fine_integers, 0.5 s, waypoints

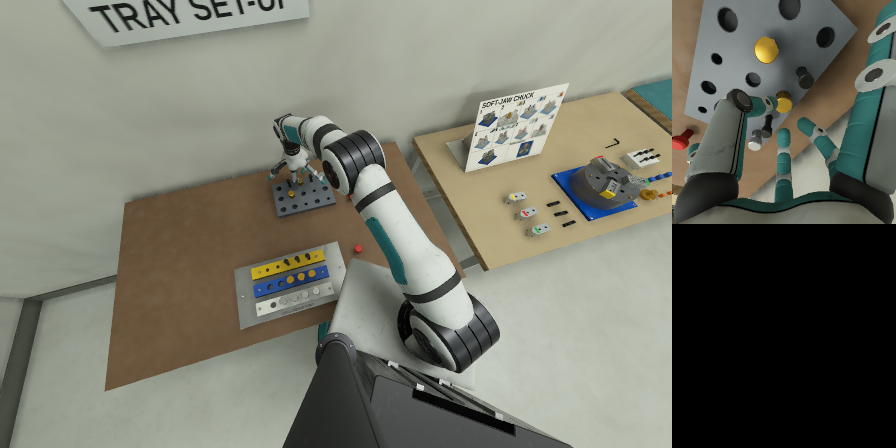R 509 536 86, 0 0 -100, 98 21 0, 35, tips 0 -26 147, 113 -37 129, 15 21 147, -15 21 147, -113 -37 129. Base. Head 18 66. Camera -1 209 875, 39 12 -91, 30 -95 0
50889,53631,8644,-19725,-24447,-15,3543,0,-2589,14682,11287,-3661,12906,1524,2095,14654,-1488,2052,14681,-11273,-3674,12924,0,0,0,3068,11471

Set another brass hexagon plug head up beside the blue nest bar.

50750,53590,4943,-19699,-24457,-27,2578,0,-2019,14682,11308,-3674,12949,1224,1695,14654,-1181,1644,14681,-11282,-3669,12916,8,5,-1,3063,11468
